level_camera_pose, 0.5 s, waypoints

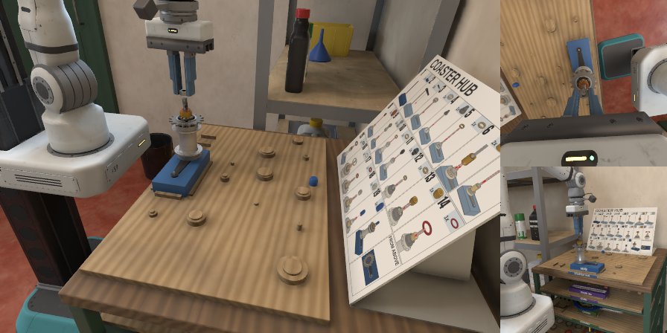R -122 187 588, 0 100 0, -96 0 29, 16. Camera 1241, 2 52 85, 100 -4 0
R470547397500600500404500529016

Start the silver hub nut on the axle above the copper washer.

R469548397500600500404500529010
